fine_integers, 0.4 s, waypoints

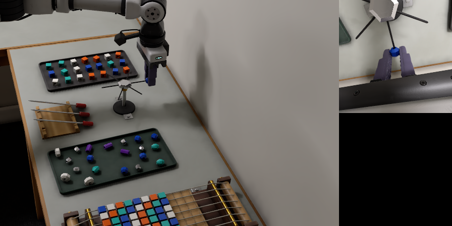R 871 33 90, 1 0 -100, 16 99 0, 16. Base. Camera 279 -969 930, 43 64 -64, 86 -50 7
87130,3262,9010,2565,31185,-24,1641,0,0,0

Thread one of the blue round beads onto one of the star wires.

83437,3853,9024,2565,31229,9,0,-4,-11,-1
